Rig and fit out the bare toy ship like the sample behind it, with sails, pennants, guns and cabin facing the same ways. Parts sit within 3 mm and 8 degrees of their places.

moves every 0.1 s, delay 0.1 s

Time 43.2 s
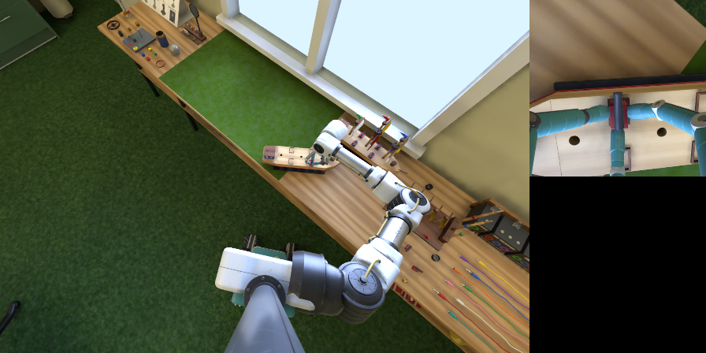C568 R558774377490599503422490562017t500485699i514508699m488507698e613690297

R496501502495500493500
R496500501496500494500
R497500500497500495500
hold
hold
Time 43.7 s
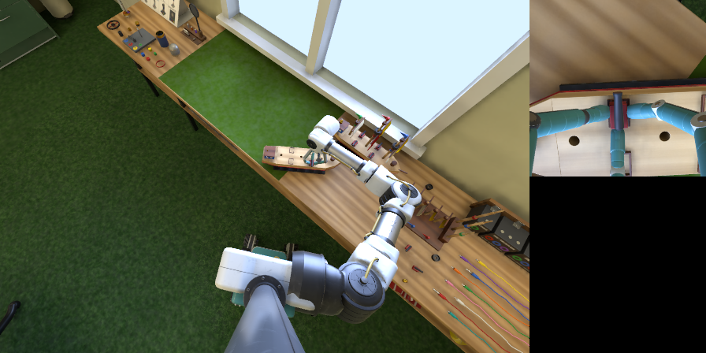C568 R557775377498600496422501562017t500485699i514508699m488507698e608690303

hold
R499498500
hold
Rt500503499i496495498
Rt500501500i499498500m501500500
Rt500499500i501500500m499500500
Rt500499500i501501500m499501500
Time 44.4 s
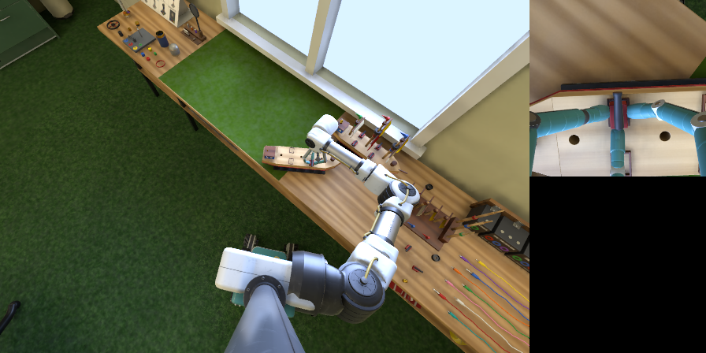C568 R558774377500600495422503562018t500485699i514508699m488507698e607689303

Rt500498500i502501500m498501500
R499499499t500498500i502501500m497502500
Rt500496500i503502500m496502500
Rt500496500
Rt500496500i502501500m497502501
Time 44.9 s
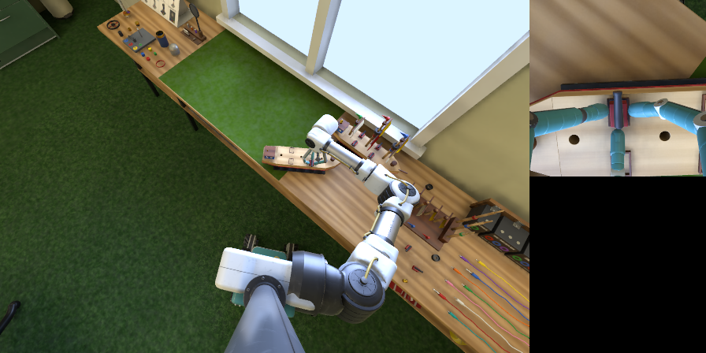C568 R557774377499600495422503562023t500482699i517510700m485509698e607689303

hold
Rm498501501
hold
R499497499
R499490499
R500481498e506489501
R505474491500501500500
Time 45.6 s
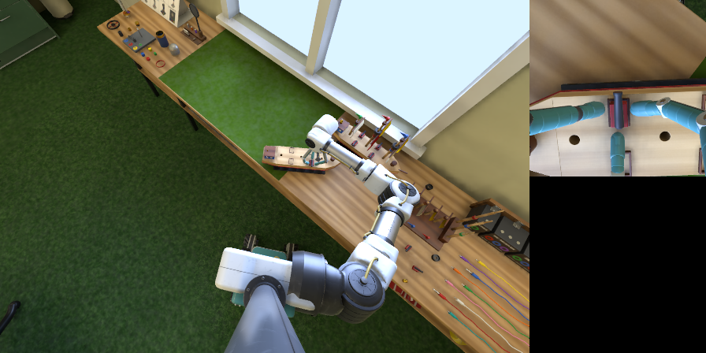C569 R558774377500600495422503562031t500478699i519511700m481511699e607689303

R513471480500502500500
R525476462500505500500
R536482447500507500500
R543491436500509500500
R547497432500509500500
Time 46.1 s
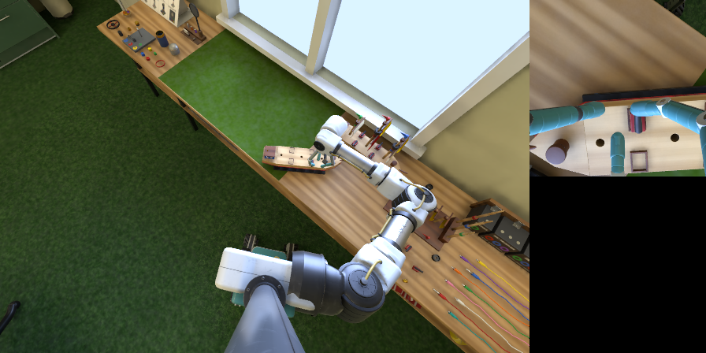C569 R563765370499600496424502564031t500478699i519511700m481511699e618684295

R547502430500509499500
R547504431500509499500
R547506430500510499500
R547507430500510500500
R547508430501510500500
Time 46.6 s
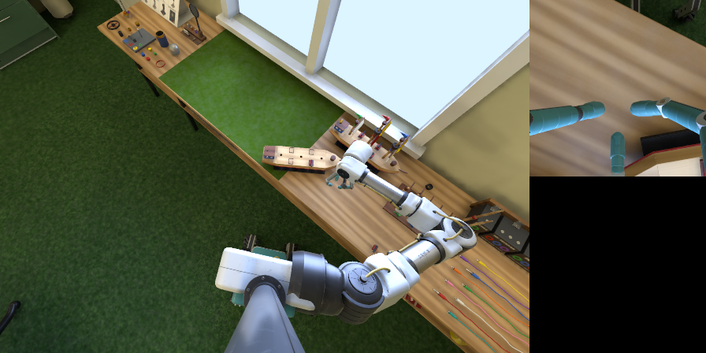C568 R583765341499600497433502574031t500478699i519511700m481511699e635680268

R547509430501509500500
R547510431500509499500
R547510431500509499500
R547512431500509499500
R546513431501509500500
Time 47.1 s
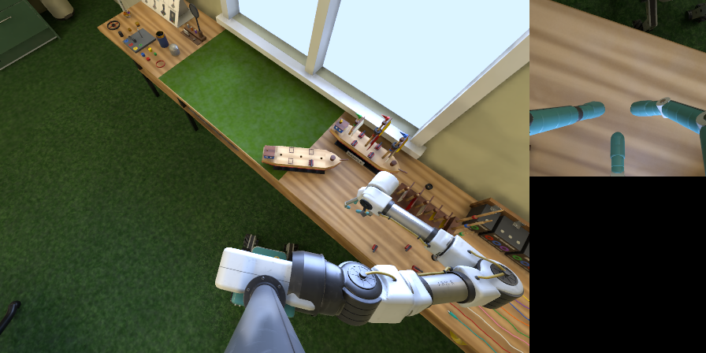C568 R600769317499600498443501582031t500478699i519511700m481511699e643668238

R546515432501509500500
R546517432501509500500
R545521435501509499500e491464459
R541525439500508499500
R530526454500506500500
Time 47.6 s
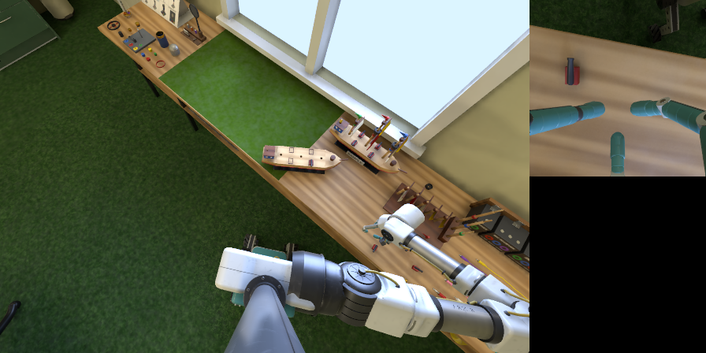C568 R621776288499600500455500589031t500478699i519511700m481511699e642650216

R520524470500504500500
R509516485
R504508493
hold
hold
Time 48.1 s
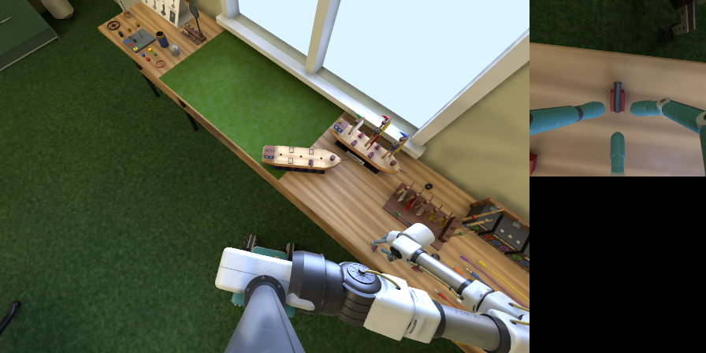C568 R630785276499600500460500592031t500478699i519511700m481511699e640647212

hold
hold
hold
R498499500
R498499501
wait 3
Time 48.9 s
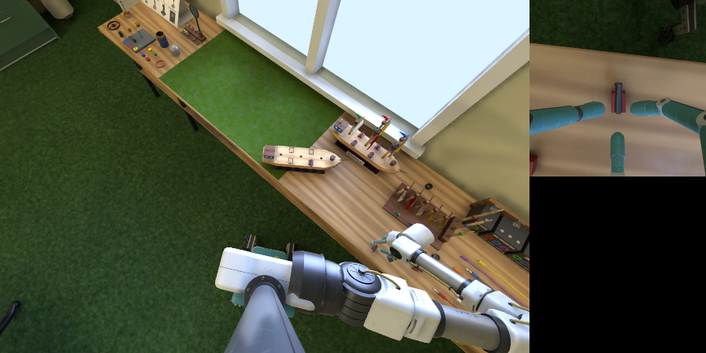C568 R630785276499600500460500592031t500478699i519511700m481511699e640647212

R498503499
R497508498500501499500
R496515497
R497520498
R497520499
R498518499
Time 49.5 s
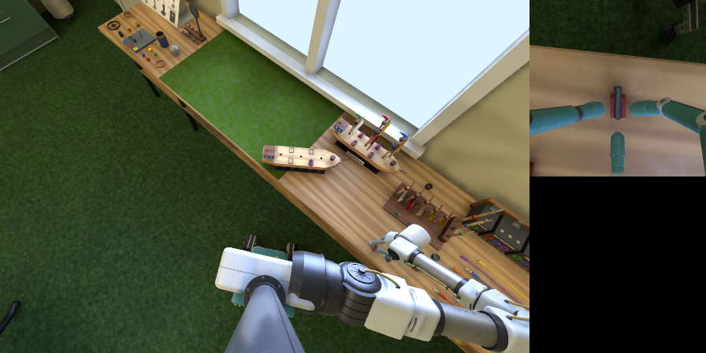C568 R629789275500600500461500592031t500478699i519511700m481511699e641649214

hold
R499505499
hold
hold
hold
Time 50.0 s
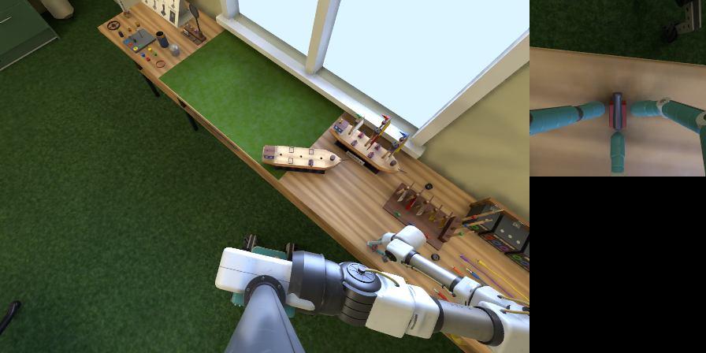C568 R629794275500600500461500592031t500478699i519511700m481511699e642652216

Rt500502500i497498500m502499500
Rt500504500i496497500m504498500
Rt500504500i496497500
Rt500504500i495497500m504498500
Rt500504500m504498500
Rt500501500m502499500
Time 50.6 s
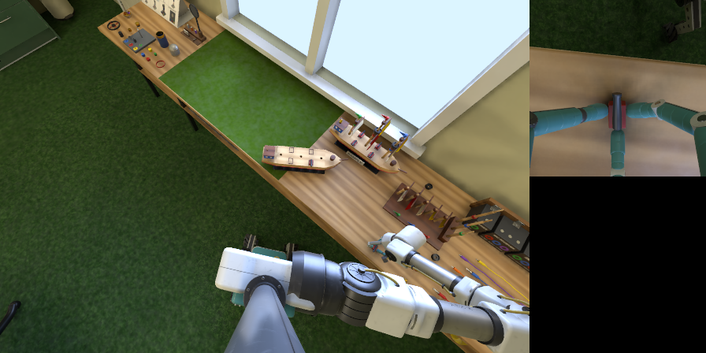C568 R629794275500600500461500592021t500482699i514508700m486508699e642652216

Rt500505498i493496497m506497498
hold
Rt500506498i492495497m506496498
Ri494495498
Ri495494498
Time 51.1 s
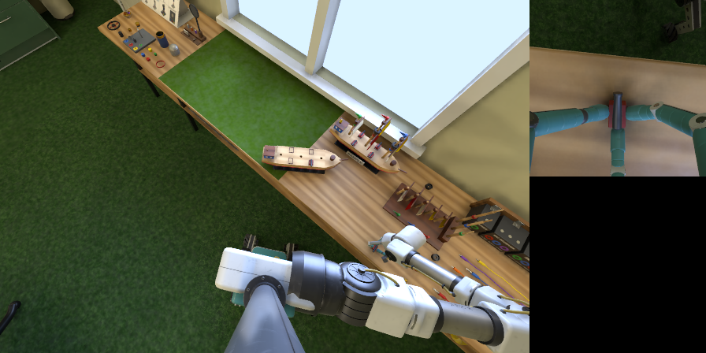C568 R629794275500600500461500592017t500484699i512508699m488507699e642652216

Ri495493498m503499499
hold
hold
R496491502
R492483506501499500500
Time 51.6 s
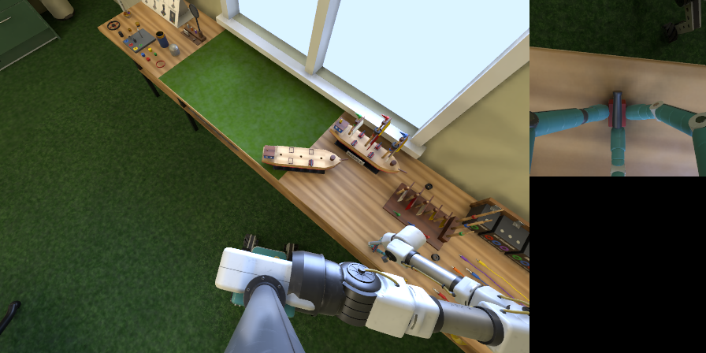C568 R629794275500600500461500592016t500484699i512508699m489506699e642652216

R481474519501497501500
R468469533501495501500
R457469546501493501500
R449472553501492501500i495492497
R446475557501491501500
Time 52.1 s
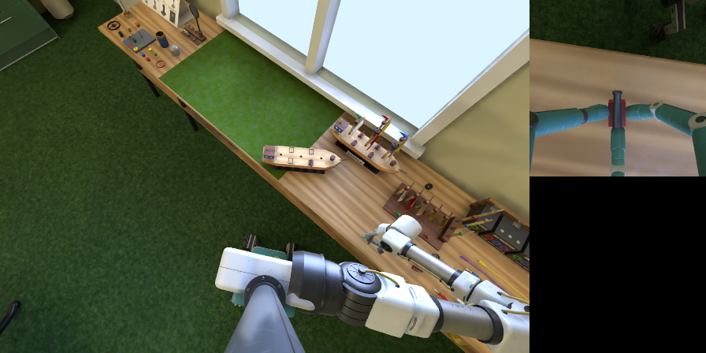C568 R619784286499600501456499590016t500484699i512508699m489506699e642652217

R444478558501491501500
R444480559501490502500
R444482559501490502500e499535552
R444483559502491502500
R444483559502491501500
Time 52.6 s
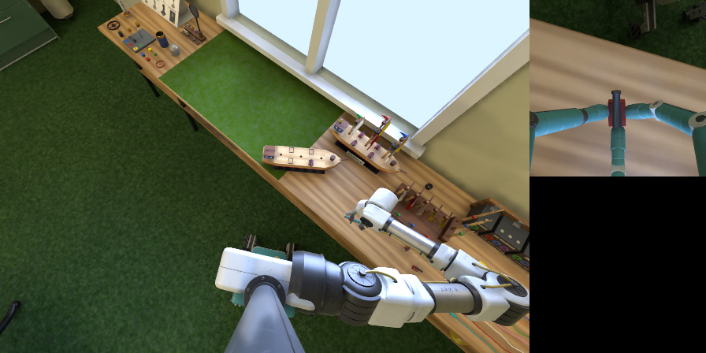C568 R600777307497600502446497584016t500484699i513507699m490506698e643666233

R443484559502491501500
R443485559502491501500m501498500
R443486559502491501500
R443486559502491501500e475520567
R443487559502491501500
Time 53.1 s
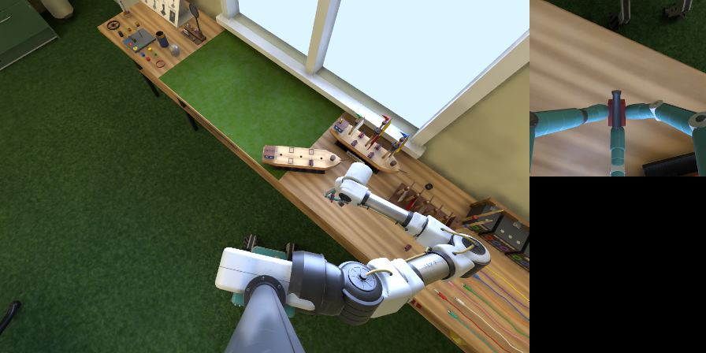C568 R575771333495600504435494576016t500484699i513507699m489506699e638680259

R443487559502490501500
R443489559502490501500
R443489560503491501500
R442491560503491501500
R443494559503491501500
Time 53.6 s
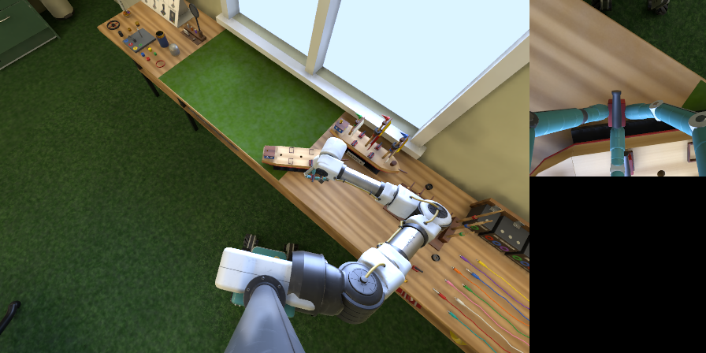C568 R553767357493600505426491566016t500484699i513507699m489506699e624686286

R444498557502491501500
R448503553502492501500e451503546
R459509541502493501500
R473513527
R486511513
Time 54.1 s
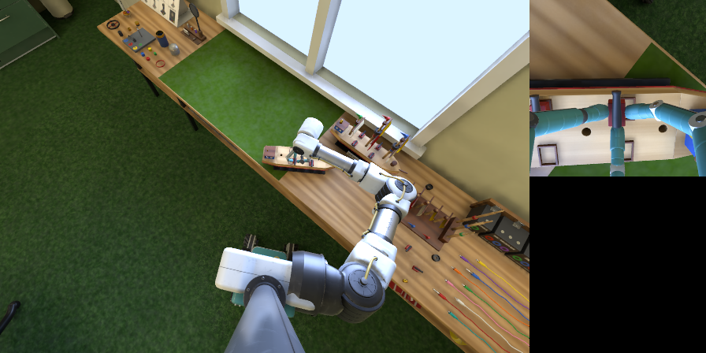C569 R535767376491599506419489558016t500484699i513507699m489506699e605688306

R494506505
hold
hold
hold
hold
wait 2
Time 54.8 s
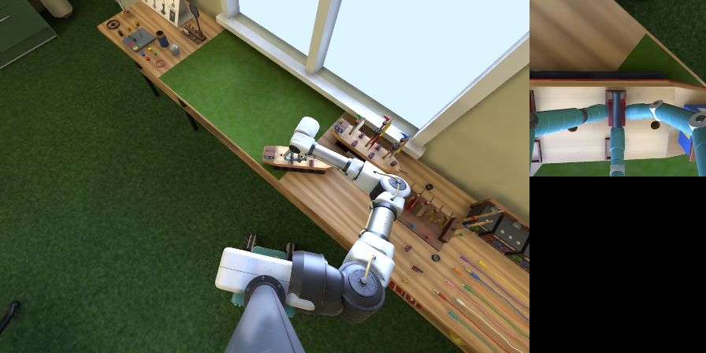C569 R532770380490599507418488556016t500484699i513507699m489506699e601690308

R499499498
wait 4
R498502499500502499500
R497505499499504498500
R497507499
R498506500
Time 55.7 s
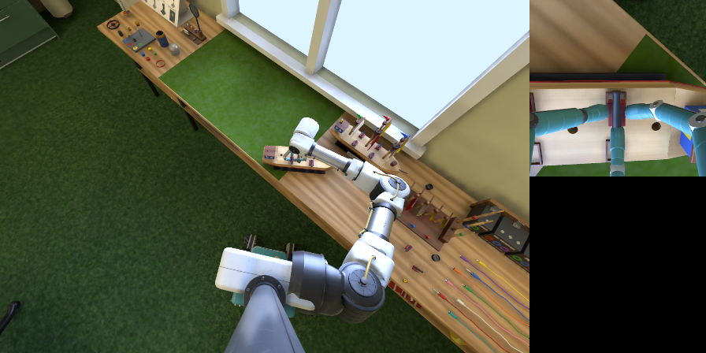C568 R531771380491599507419489557016t500484699i513507699m489506699e601690308

R499504500
R500502499
hold
R500499498
R500499497
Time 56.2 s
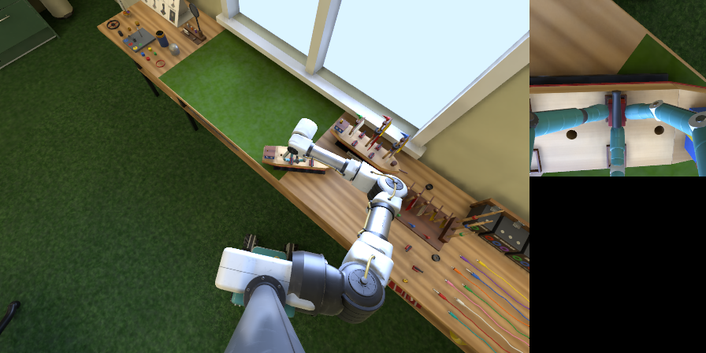C568 R531773380492599506420490559016t500484699i513507699m489506699e600691308

hold
R499500499498500498500
R498501500496500495500
R497501501494500493500
R496501502494500493500
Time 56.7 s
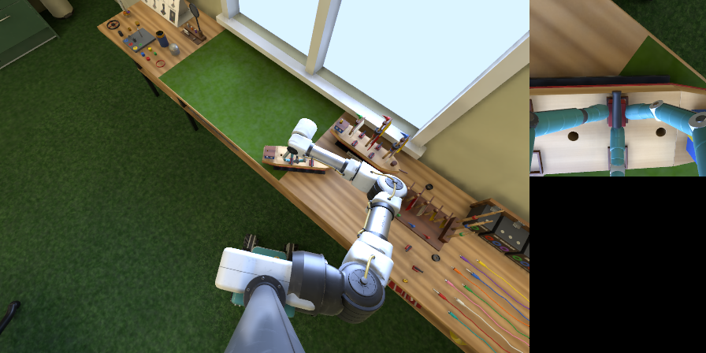C568 R532773379494600505420492559016t500484699i513507699m489506699e599691309

R496501502495500494500
R496501501496500495500
hold
hold
hold
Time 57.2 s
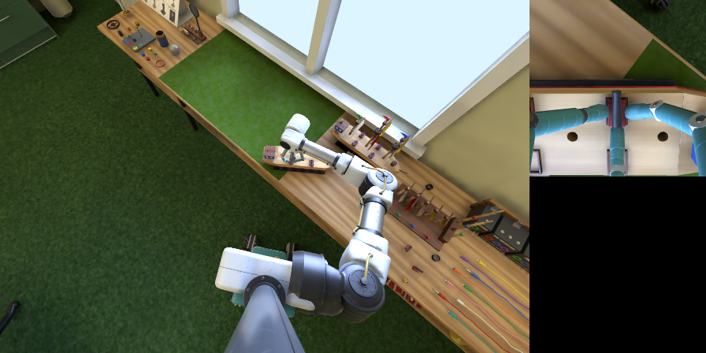C569 R531774380502600498420502559016t500484699i513507699m489506699e592690314

hold
Rt500503500i497497499m501500500
Rt500499500i500500501m501500500
Ri501500500m499500500
Rt500499500i502501500m498501500
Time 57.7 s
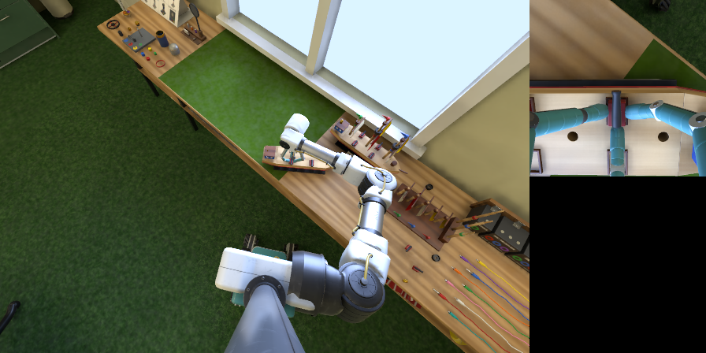C569 R531774380502600498420503559017t500483699i513507699m489506699e592690314

Rt500498500i502501499m497501500
Rt500497500i503501500m497502500
Rt500496500i503502500m497502500
Rt500498500i504502500m495503500
Ri503502500m495503500
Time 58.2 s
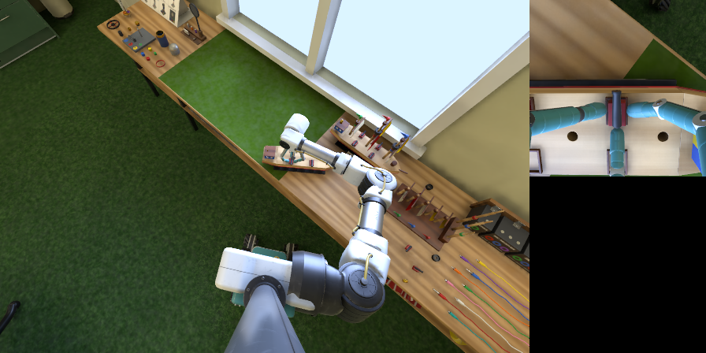C569 R531774380502600498420503559024t500480699i516509699m486508699e592690314

hold
hold
hold
R499494499t500499500
R499486499
R503478497
